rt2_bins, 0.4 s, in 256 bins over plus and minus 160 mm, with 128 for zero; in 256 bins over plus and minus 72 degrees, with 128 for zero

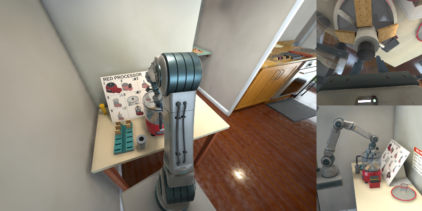R 424 -178 213, -34 -22 -91, 54 -84 0, 41. Base. Camera -3 110 684, 66 -36 -66, -48 -88 0

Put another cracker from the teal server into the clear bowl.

0 128 130 140 128 127 128 159 128 128 128
